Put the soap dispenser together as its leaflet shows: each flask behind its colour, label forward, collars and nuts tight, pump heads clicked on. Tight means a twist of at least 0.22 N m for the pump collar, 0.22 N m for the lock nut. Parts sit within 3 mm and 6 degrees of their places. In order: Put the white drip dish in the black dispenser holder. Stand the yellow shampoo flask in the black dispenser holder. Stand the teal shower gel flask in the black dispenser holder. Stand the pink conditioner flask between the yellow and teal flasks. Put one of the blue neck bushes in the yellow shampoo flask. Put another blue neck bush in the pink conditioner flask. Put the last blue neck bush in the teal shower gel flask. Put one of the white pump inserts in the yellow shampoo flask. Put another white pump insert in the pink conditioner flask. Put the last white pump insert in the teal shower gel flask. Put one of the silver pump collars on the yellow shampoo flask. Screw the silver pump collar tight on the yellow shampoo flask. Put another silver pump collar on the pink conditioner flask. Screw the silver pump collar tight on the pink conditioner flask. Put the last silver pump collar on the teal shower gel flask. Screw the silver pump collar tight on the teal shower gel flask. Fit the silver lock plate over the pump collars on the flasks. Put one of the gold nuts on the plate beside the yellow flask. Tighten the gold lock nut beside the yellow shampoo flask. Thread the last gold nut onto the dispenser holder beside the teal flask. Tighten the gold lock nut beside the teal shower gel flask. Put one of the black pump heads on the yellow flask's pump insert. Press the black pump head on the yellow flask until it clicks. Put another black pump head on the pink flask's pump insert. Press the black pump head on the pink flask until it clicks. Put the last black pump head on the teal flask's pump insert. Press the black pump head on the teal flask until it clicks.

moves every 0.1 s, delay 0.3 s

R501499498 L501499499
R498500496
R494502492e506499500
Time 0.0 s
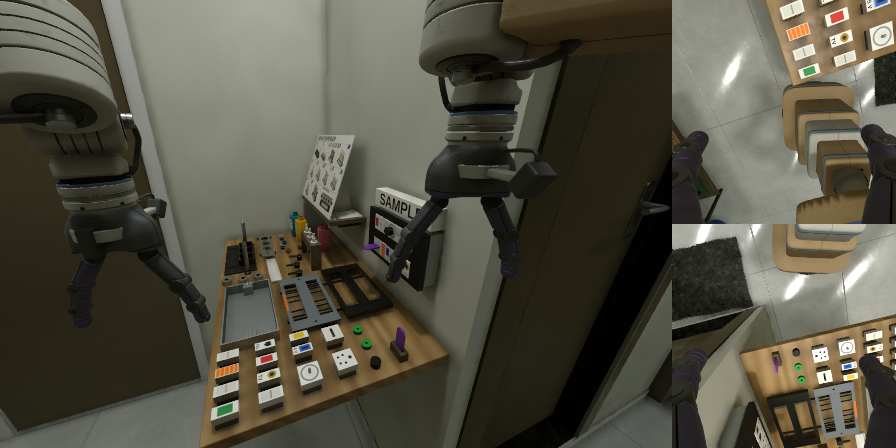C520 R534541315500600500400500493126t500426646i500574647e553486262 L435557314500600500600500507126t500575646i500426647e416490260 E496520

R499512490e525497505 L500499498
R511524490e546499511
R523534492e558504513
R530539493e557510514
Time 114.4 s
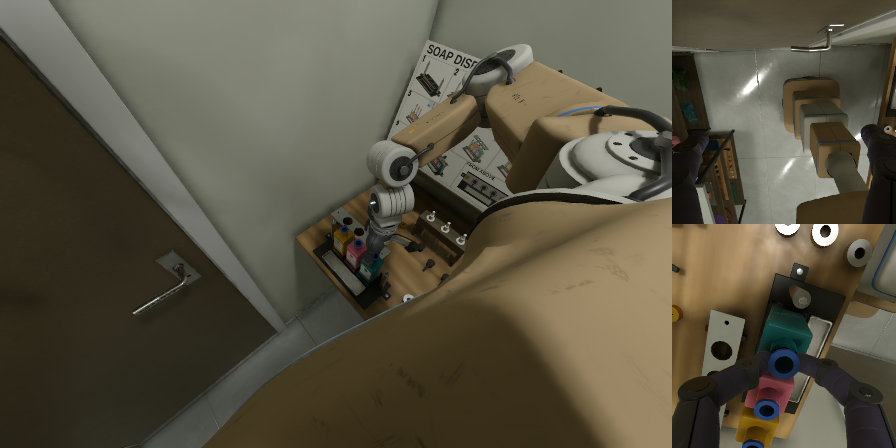C555 R525649325499600500442500418015t500484645i500515645e564549347 L394544266500600500577500564126t500575646i500426647e413476211 E460555

R501496499
R500496499t500507498
hold
hold
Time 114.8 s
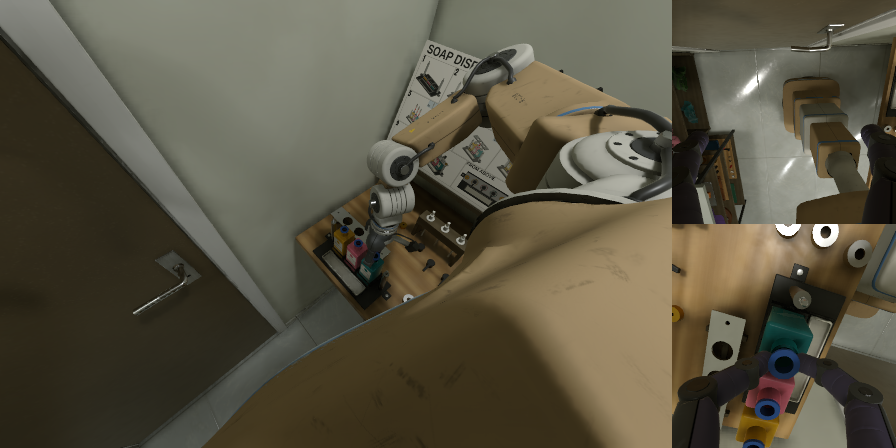C555 R525649325499600500442500418015t500484645i500515645e564549347 L394544266500600500577500564126t500575646i500426647e413476211 E460555

hold
R500499498
R501500497
R502501496500500499500
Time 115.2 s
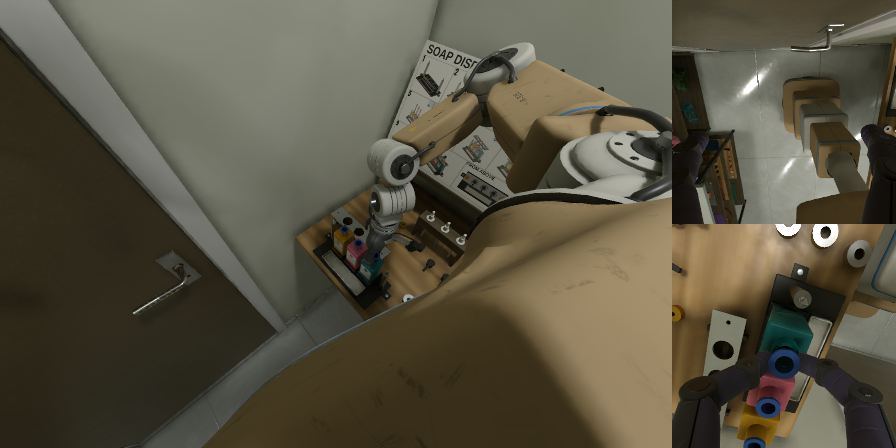C555 R525648325499600500442500418015t500484645i500515645e564549347 L394544266500600500577500564126t500575646i500426647e412476211 E460555

R502502497
R501503498
R500499499
R501498499
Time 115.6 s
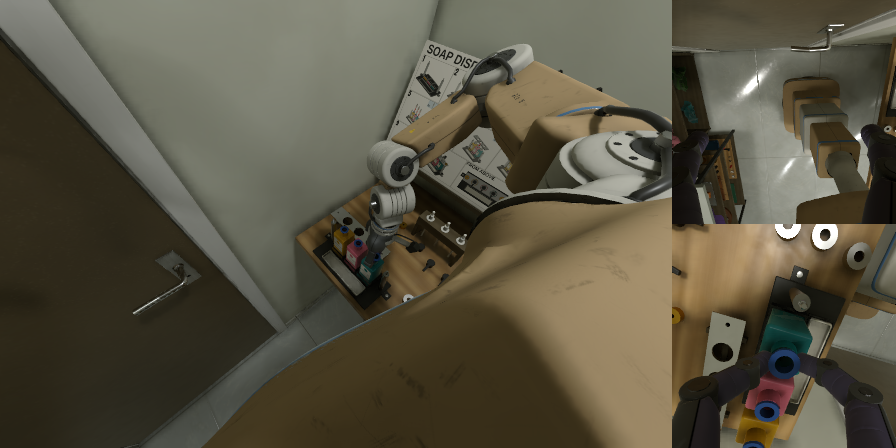C555 R525649324500600500442500418015t500484645i500515645e564549347 L394544266500600500577500564126t500575646i500426647e412476211 E460555

hold
hold
R500499498
hold
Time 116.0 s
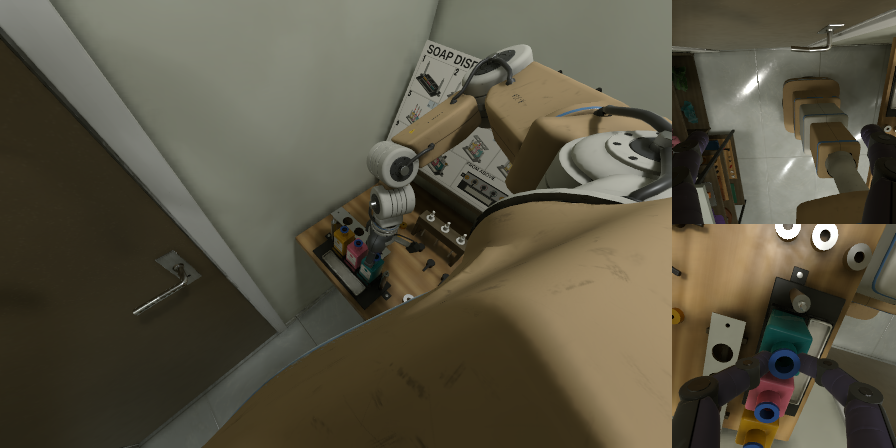C555 R525649324500600500442500418015t500484645i500515645e564550347 L394544266500600500577500564126t500575646i500426647e412476211 E460555

hold
R500498499
R500496499
R500495498
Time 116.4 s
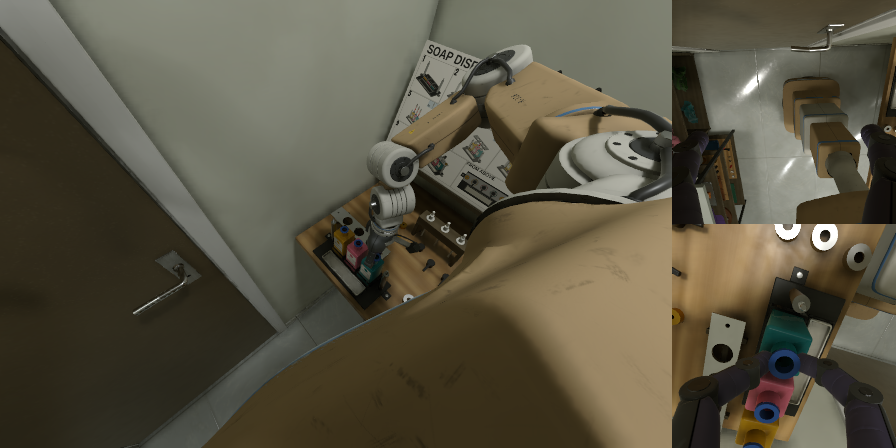C555 R525649324500600500442500418015t500484645i500515645e564550347 L394544266500600500577500564126t500575646i500426647e413476211 E460555

hold
hold
R500499499
R500500500
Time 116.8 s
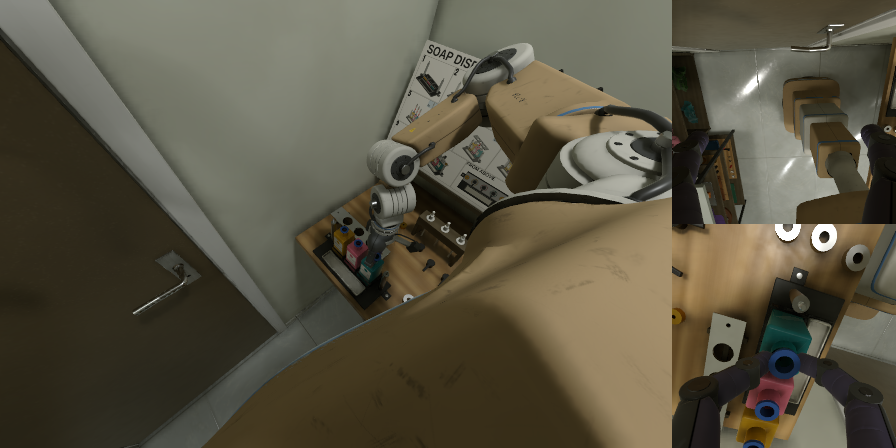C555 R525648324500600500442500418015t500484645i500515645e564549347 L394544266500600500577500564126t500575646i500426647e412476211 E460555

R499501501
R499501500
R500502499
R500503499
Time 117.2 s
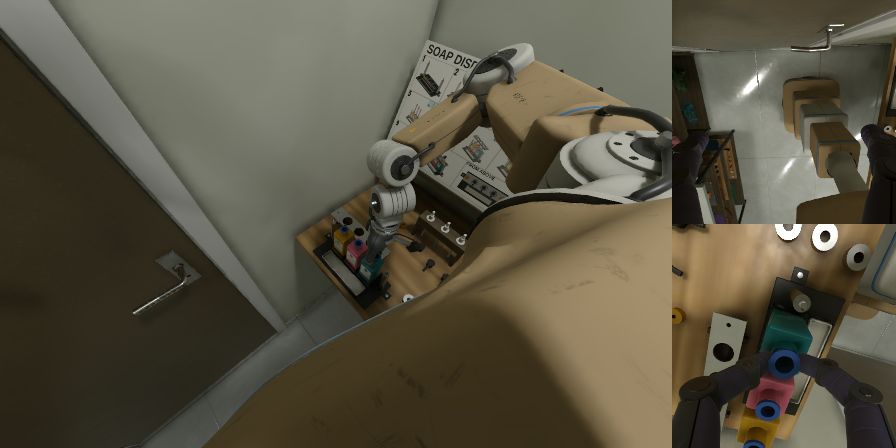C555 R525649325500600500442500418015t500484645i500515645e564549347 L394544266500600500577500564126t500575646i500426647e412476211 E460555

R500498499
hold
hold
hold
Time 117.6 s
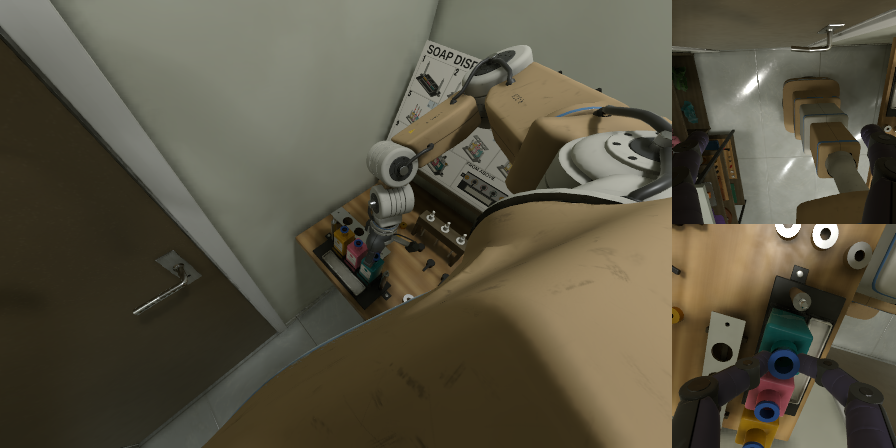C555 R525649325500600500442500418015t500484645i500515644e564550347 L394544266500600500577500564126t500575646i500426647e413476211 E460555

hold
hold
hold
R501500498
